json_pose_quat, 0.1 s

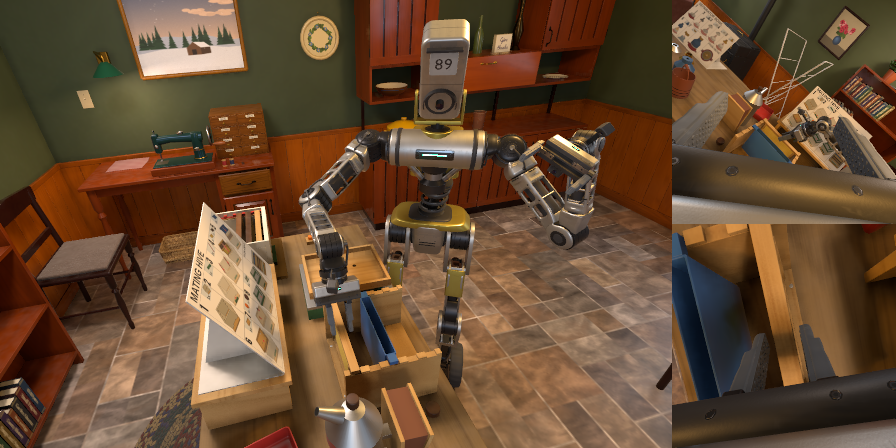R 635 -175 146, 36 20 -91, 49 -87 0, 33. L 395 254 488, 83 -56 -7, -49 -78 39, 110. Base. Camera 1245 25 826, -82 -26 -51, -28 96 -5
{"right": {"position": [0.635, -0.175, 0.146], "rotation": [0.052, -0.946, -0.248, -0.203], "gripper": 0.033}, "left": {"position": [0.395, 0.254, 0.488], "rotation": [0.326, 0.728, -0.070, 0.599], "gripper": 0.110}, "base": [0.000, 0.000, 0.000]}

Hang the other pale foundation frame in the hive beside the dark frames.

{"right": {"gripper": 0.000}}
